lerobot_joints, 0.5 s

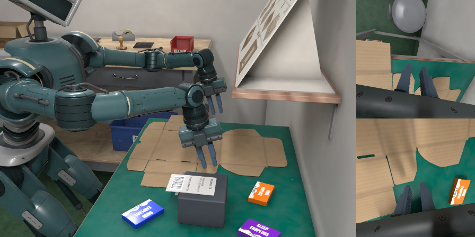R joints 98 37 -102 84 -93 72 -47, 587 -197 51, 27 3 -96, 96 7 27, 19. L joints 75 36 -66 83 66 -90 -53, 592 204 50, 28 -3 -96, 96 -8 28, 19. Torso joints 272. Base. Camera 629 -1094 568, -13 91 -39, 99 14 -1
{"right_j1.pos": 98.0, "right_j2.pos": 37.5, "right_j3.pos": -101.5, "right_j4.pos": 83.8, "right_j5.pos": -93.3, "right_j6.pos": 71.8, "right_j7.pos": -46.9, "right_grip.pos": 17, "left_j1.pos": 74.6, "left_j2.pos": 35.7, "left_j3.pos": -65.6, "left_j4.pos": 82.9, "left_j5.pos": 65.6, "left_j6.pos": -90.0, "left_j7.pos": -53.1, "left_grip.pos": 17, "t1.pos": 272.3, "forward.pos": 0.0, "left.pos": 0.0, "turn_left.pos": 0.0}

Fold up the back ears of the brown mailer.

{"right_j1.pos": 94.6, "right_j2.pos": 33.1, "right_j3.pos": -101.9, "right_j4.pos": 72.9, "right_j5.pos": -85.1, "right_j6.pos": 79.8, "right_j7.pos": -55.4, "right_grip.pos": 17, "left_j1.pos": 75.3, "left_j2.pos": 28.0, "left_j3.pos": -67.3, "left_j4.pos": 70.3, "left_j5.pos": 71.0, "left_j6.pos": -97.5, "left_j7.pos": -57.1, "left_grip.pos": 17, "t1.pos": 272.3, "forward.pos": 0.0, "left.pos": 0.1, "turn_left.pos": 0.0}
